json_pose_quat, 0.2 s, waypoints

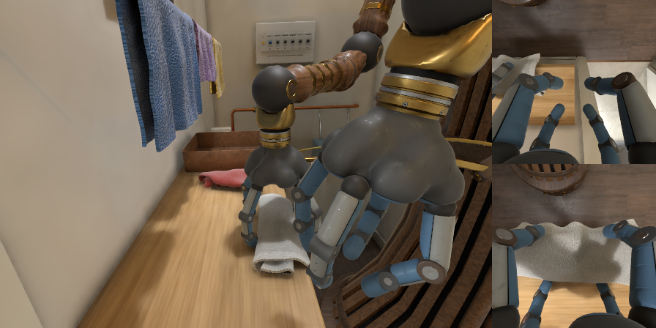R 483 165 881, -3 0 -100, 70 71 -2, 139, tips 0 -79 180, 79 0 179, 0 79 179, -79 0 179. L 431 394 983, 24 0 -97, -69 71 -17, 59, tips 0 39 179, 39 0 179, 0 -39 179, -39 0 179. Base. Camera 534 632 1202, 3 -93 -36, -100 -2 -3
{"right": {"position": [0.483, 0.165, 0.881], "rotation": [0.014, -0.381, -0.925, 0.007], "gripper": 0.139, "thumb": [0.000, -0.079, 0.180], "index": [0.079, 0.000, 0.179], "middle": [0.000, 0.079, 0.179], "ring": [-0.079, 0.000, 0.179]}, "left": {"position": [0.431, 0.394, 0.983], "rotation": [0.113, -0.381, 0.916, -0.045], "gripper": 0.059, "thumb": [0.000, 0.039, 0.179], "index": [0.039, 0.000, 0.179], "middle": [0.000, -0.039, 0.179], "ring": [-0.039, 0.000, 0.179]}, "base": [0.000, 0.000, 0.000]}

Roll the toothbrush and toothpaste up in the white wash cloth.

{"right": {"position": [0.483, 0.165, 0.879], "rotation": [0.017, -0.381, -0.925, 0.009], "gripper": 0.136, "thumb": [0.000, -0.077, 0.180], "index": [0.076, 0.000, 0.179], "middle": [0.000, 0.078, 0.179]}, "left": {"thumb": [0.000, 0.038, 0.179]}}
